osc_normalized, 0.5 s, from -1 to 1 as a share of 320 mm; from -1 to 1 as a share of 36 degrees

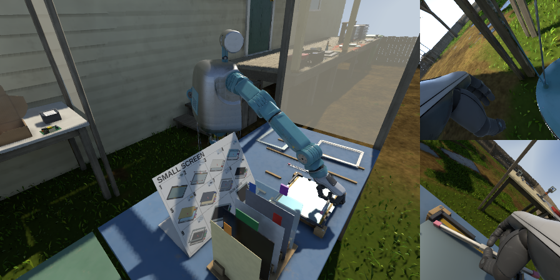R 187 -862 911, 5 3 -100, 48 -88 0, 0, tips 17 35 106, 19 54 108, 6 44 63. L 90 255 566, 0 0 -100, -98 21 0, 40, tips 15 -19 125, 21 -75 125, 4 -75 126. Base. Camera -392 -1308 1552, 21 84 -50, 96 -27 -4

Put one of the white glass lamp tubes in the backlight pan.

[0.002, -0.003, -0.005, -0.002, -0.001, 0.014, 1.00, 0.000, 0.000, 0.000, 0.000, 0.000, 0.000, 0.000, 0.000, 0.000, 0.000, 0.000, 0.000, 0.000, 0.000, 0.000, 0.15, 0.000, 0.000, 0.000, 0.000, 0.000, 0.000, 0.000, 0.000, 0.000, 0.000, 0.000, 0.000]
